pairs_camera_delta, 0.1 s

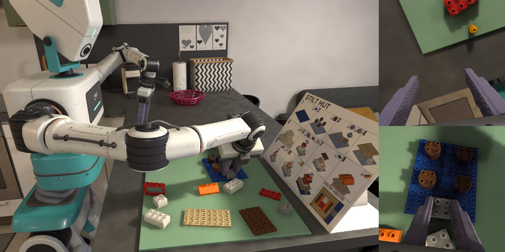R 139 155 898, -9 60 79, 98 -9 18, 30. L -211 -19 1165, -19 91 38, -8 37 -93, 79. Base. Camera 1415, -2 -93 -37

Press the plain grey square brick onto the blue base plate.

R: position x=+0 y=+0 z=+0 rotation rx=-0.1 ry=+0.0 rz=+0.0 grip=+14 | L: position x=+0 y=+0 z=+0 | base forward=+0 left=+0 turn_left=+0.0
